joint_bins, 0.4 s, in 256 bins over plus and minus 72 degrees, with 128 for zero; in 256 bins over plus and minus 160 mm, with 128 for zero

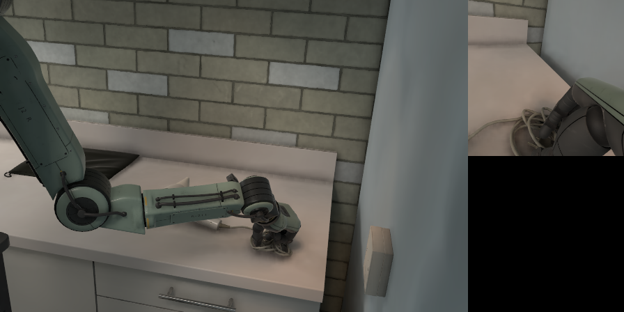R joints 64 16 78 35 -65 -17, 459 -447 31, 31 29 -90, 70 -72 1, 8, tips 19 34 149, 22 69 148, 8 52 90, -14 49 80. Torso joints 761. Camera -589 -576 671, 91 19 -37, 23 -97 4

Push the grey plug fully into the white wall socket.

128 127 129 128 128 128 33 128 130 128 127 133 129 128 128 128 128 128 128 128
